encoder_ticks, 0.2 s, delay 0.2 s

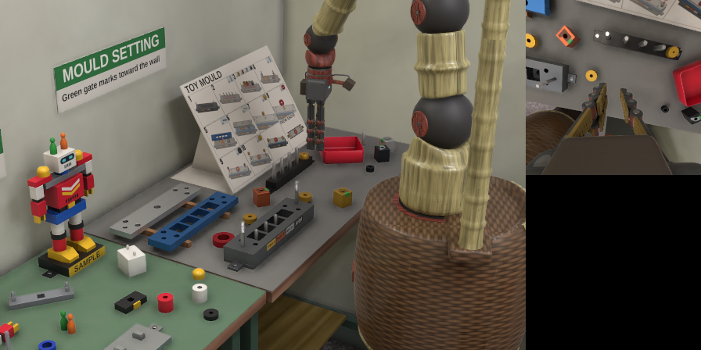R joints 55 11 35 97 1 38 -49, 328 -423 150, 0 2 -100, -12 -99 -2, 25. Torso joints 342. Base. Camera 149 1698 1017, 14 -90 -42, -99 -15 0
2678,2173,2442,3151,2063,2479,1488,25,342,0,0,2048

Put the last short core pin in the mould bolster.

2770,2284,2407,3025,2054,2526,1385,25,342,0,0,2048
